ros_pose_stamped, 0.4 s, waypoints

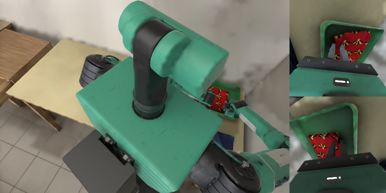R 710 -207 35, 43 18 -88, -83 -32 -47, 16. L 640 -50 35, 45 15 -88, 82 31 47, 16. Base. Camera -104 -116 1006, 43 34 -84, 67 -75 4
right_pose: {position: {x: 0.7097, y: -0.2069, z: 0.0355}, orientation: {x: -0.801, y: 0.549, z: -0.129, w: 0.203}}
right_gripper: {position: 0.0161}
left_pose: {position: {x: 0.6404, y: -0.0498, z: 0.0353}, orientation: {x: 0.552, y: 0.798, z: 0.195, w: 0.145}}
left_gripper: {position: 0.0164}
base: {forward: 0.0000, left: 0.0000, turn_left: 0.000}

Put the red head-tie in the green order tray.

right_pose: {position: {x: 0.6999, y: -0.2108, z: 0.0575}, orientation: {x: -0.801, y: 0.549, z: -0.129, w: 0.203}}
left_pose: {position: {x: 0.6300, y: -0.0535, z: 0.0572}, orientation: {x: 0.552, y: 0.798, z: 0.195, w: 0.145}}
base: {forward: 0.0001, left: -0.0002, turn_left: 0.000}
